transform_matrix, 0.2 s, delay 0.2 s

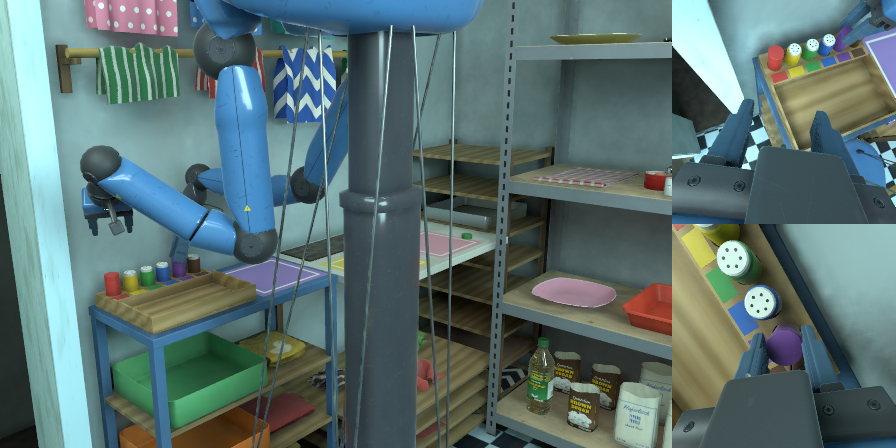R 560 41 822, 12 31 -94, 93 -36 0, 36. L 388 309 985, 61 -36 -71, -50 -86 0, 60. Base. Camera -889 970 1323, 66 -71 -24, -74 -68 -1
right matrix: 0.336 0.934 0.118 0.560 0.880 -0.356 0.315 0.041 0.336 -0.002 -0.942 0.822; gripper: 0.036
left matrix: 0.612 -0.503 0.611 0.388 -0.352 -0.864 -0.359 0.309 0.709 0.005 -0.706 0.985; gripper: 0.060
base: 0.000 0.000 0.000

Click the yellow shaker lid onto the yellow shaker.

right matrix: 0.336 0.934 0.118 0.560 0.880 -0.356 0.315 0.041 0.336 -0.002 -0.942 0.824; gripper: 0.048
